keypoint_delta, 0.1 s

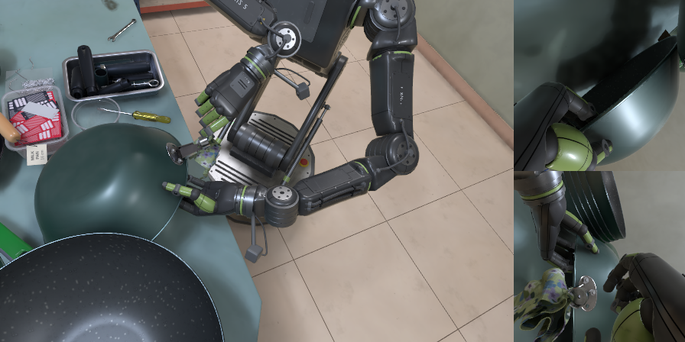R -16 551 456, -55 84 -2, -32 -23 -92, 29, tips 16 17 107, 16 77 107, 6 44 74, -10 40 66, -21 39 59. L -80 588 321, -90 -42 15, 40 -91 -14, 0, tips 16 -41 123, 22 -52 125, 7 -52 125, -12 -56 121, -27 -59 109. Camera 750, 13 83 54, 99 -16 0

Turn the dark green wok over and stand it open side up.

R511505508478487489492490494t500499500i500500500m500500500r500500500l500500500 L500499501499501498499501499t503464480i497521489m499509495r501505498l500505499
